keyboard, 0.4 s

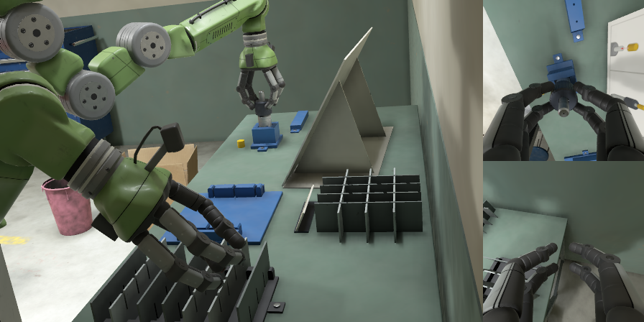R -58 301 572, 71 71 -2, -2 0 -100, 17, tips 18 -16 146, 18 17 146, -18 17 146, -18 -17 146. L 11 358 1503, 0 100 0, 87 0 -49, 28, tips 19 22 146, 18 -22 146, -18 -22 146, -18 23 146. Base. Camera 469, -4 32 95, 99 12 0

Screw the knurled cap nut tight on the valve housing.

L> f1 x4 thumb -1 -2 1 index 0 3 1 middle 0 3 1 ring 0 -3 0
